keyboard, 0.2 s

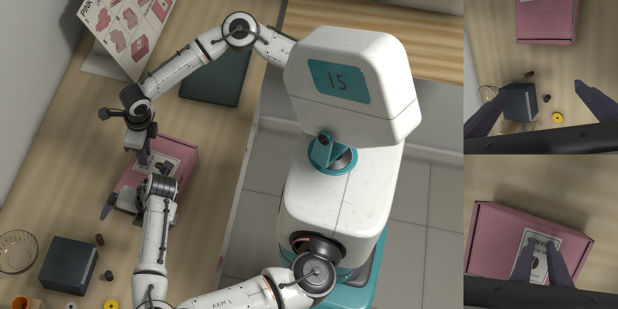R -208 1483 916, 0 100 0, 19 0 98, 22. L -214 1398 671, -35 93 14, 91 37 -17, 128. Base. Camera 2399, 2 85 53, 100 -2 0

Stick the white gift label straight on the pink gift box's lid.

R> d10 f3 s4
